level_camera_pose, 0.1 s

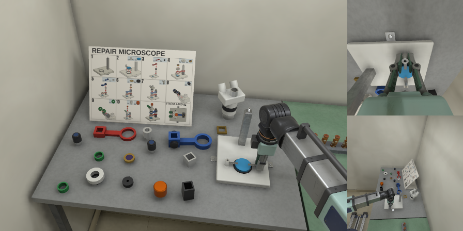R 303 850 685, 0 100 0, -11 0 -99, 15. Base. Camera 891, 0 67 74, 100 -1 0
R576712421500600500489500401015 B500500500

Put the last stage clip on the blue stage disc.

R576712421500600500489500401025
